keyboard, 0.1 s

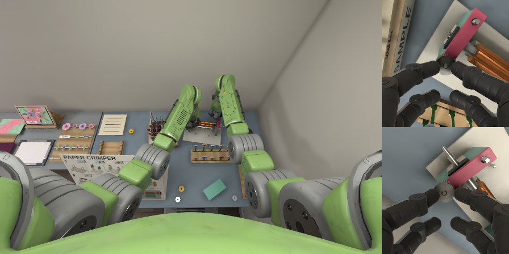R 150 769 485, 0 100 0, -73 0 -68, 15, tips 18 -13 146, 18 18 149, -18 13 147, -18 -13 147. L -1 768 425, 0 100 1, 92 0 40, 11, tips 19 13 146, 18 -14 147, -18 -13 147, -18 13 146. Base. Head 0 62. Camera 895, 0 88 47, 100 0 0

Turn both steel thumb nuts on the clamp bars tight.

R> a1 f2 s1 q4 x4 L> x1
